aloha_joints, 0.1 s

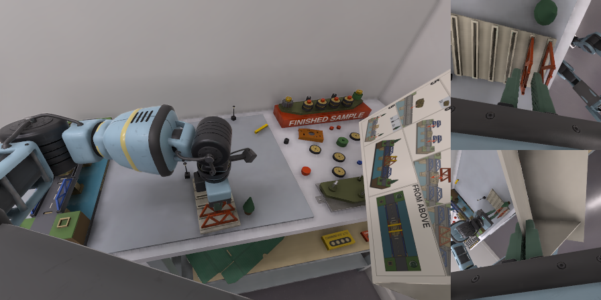R joints 127 62 -83 79 -56 101 -146, 479 -365 1256, 5 51 -86, -7 -86 -51, 3. L joints 88 34 -84 114 -105 92 17, 396 113 933, -1 -1 -100, -89 -46 1, 18. Torso joints 481. Base. Head 15 46. Camera 137 21 1404, 67 18 -72, 26 -97 0
[1.531, 0.587, -1.459, 1.994, -1.826, 1.610, 0.297, 0.16, 2.221, 1.084, -1.451, 1.386, -0.981, 1.768, -2.551, 0.02, 0.481, 0.000, 0.000, 0.000, 0.262, 0.803]

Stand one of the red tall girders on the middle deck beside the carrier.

[1.523, 0.587, -1.465, 1.994, -1.839, 1.601, 0.297, 0.16, 2.221, 1.085, -1.450, 1.385, -0.979, 1.767, -2.551, 0.03, 0.482, 0.000, 0.000, 0.000, 0.262, 0.803]
